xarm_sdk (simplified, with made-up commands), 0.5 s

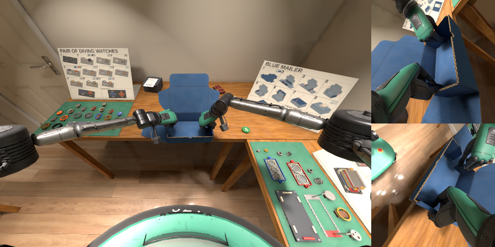R 512 -131 917, 20 -37 -91, 10 93 -35, 0, tips 15 36 122, 17 56 123, 7 45 64, -10 42 56, -22 41 51. L 536 77 925, 42 0 -91, -41 89 -19, 0, tips 17 -41 124, 17 -53 124, 6 -45 63, -10 -43 56, -22 -42 51. Base. Head 0 48. Camera 85 0 1449, 66 0 -75, 0 -100 0
right.set_servo_cartesian([512.4, -131.1, 917.0, -158.6, 13.0, 179.0])
right.set_gripper_position(0)
right.move_thumb(15.4, 35.7, 122.5)
right.move_index(16.6, 55.7, 123.0)
right.move_middle(6.5, 44.6, 63.8)
right.move_ring(-9.7, 42.0, 55.9)
right.move_little(-21.7, 40.8, 51.1)
left.set_servo_cartesian([536.1, 77.1, 924.8, -168.5, 21.9, -151.2])
left.set_gripper_position(0)
left.move_thumb(16.8, -41.3, 123.6)
left.move_index(16.6, -52.9, 124.4)
left.move_middle(6.4, -45.0, 63.0)
left.move_ring(-10.1, -43.0, 55.8)
left.move_little(-22.0, -41.7, 50.5)
base.move(0.0, 0.0, 0.0)
head.move(0.1, 48.0)

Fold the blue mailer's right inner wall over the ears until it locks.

right.set_servo_cartesian([512.8, -131.7, 916.5, -157.2, 13.5, 180.4])
right.move_thumb(15.3, 36.4, 122.6)
right.move_index(16.4, 56.4, 123.0)
right.move_middle(6.6, 44.5, 63.9)
right.move_ring(-10.7, 43.0, 55.9)
right.move_little(-22.1, 40.7, 51.2)
left.set_servo_cartesian([535.4, 77.2, 924.4, -168.4, 21.9, -151.1])
left.move_thumb(25.8, -70.3, 108.6)
left.move_index(22.1, -29.2, 111.8)
left.move_middle(6.3, -44.9, 63.0)
left.move_ring(-10.2, -43.2, 55.7)
left.move_little(-21.6, -41.8, 50.5)
base.move(0.1, -0.1, 0.0)
